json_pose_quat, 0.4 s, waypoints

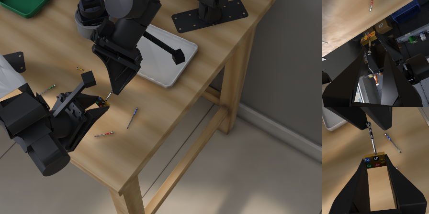R 303 -42 886, -35 62 -70, 90 43 -7, 30. L 295 2 924, 29 -68 -68, 90 -6 44, 32. Camera 826 -34 1676, -51 12 -85, 28 96 -3
{"right": {"position": [0.303, -0.042, 0.886], "rotation": [0.343, -0.503, -0.773, -0.179], "gripper": 0.030}, "left": {"position": [0.295, 0.002, 0.924], "rotation": [0.388, 0.719, 0.567, -0.105], "gripper": 0.032}}

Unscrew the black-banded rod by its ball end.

{"right": {"rotation": [0.342, -0.503, -0.773, -0.179], "gripper": 0.020}, "left": {"position": [0.290, 0.001, 0.921], "rotation": [0.389, 0.895, 0.209, 0.064], "gripper": 0.031}}
